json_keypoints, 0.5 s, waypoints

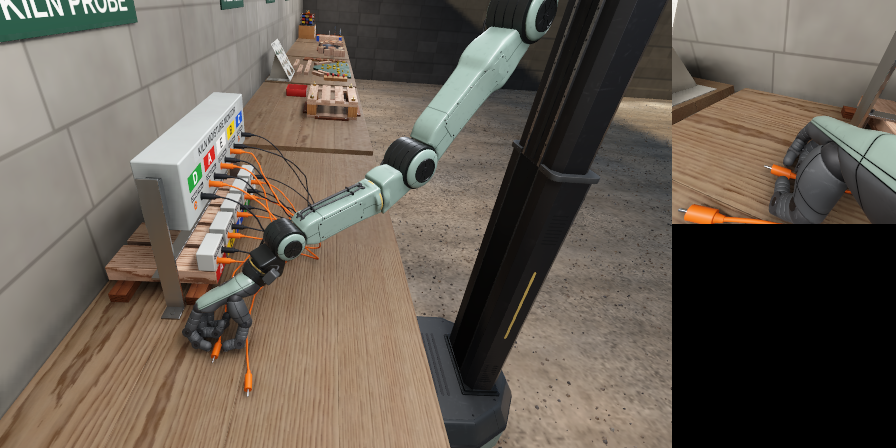R 692 455 1, 0 48 -88, 100 0 0, 9, tips 22 37 128, 23 76 131, 8 53 90, -13 48 80. Base. Camera 491 939 622, -3 -85 -53, -100 0 6
{"arm": {"points": [692.4, 397.5, 105.8, 677.7, 455.3, 0.7, 706.2, 455.4, 0.6], "thumb": [22.3, 36.7, 128.5], "index": [23.5, 76.1, 130.6], "middle": [8.3, 52.5, 89.5], "ring": [-13.4, 48.2, 79.8]}, "base": [0.0, 0.0, 0.000]}

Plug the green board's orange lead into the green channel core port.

{"arm": {"points": [692.1, 397.5, 101.0, 681.8, 455.3, -4.1, 702.2, 455.4, -4.1], "thumb": [22.5, 39.2, 128.3], "index": [24.2, 67.6, 130.6], "middle": [8.3, 53.2, 89.1], "ring": [-13.4, 48.2, 79.9]}}
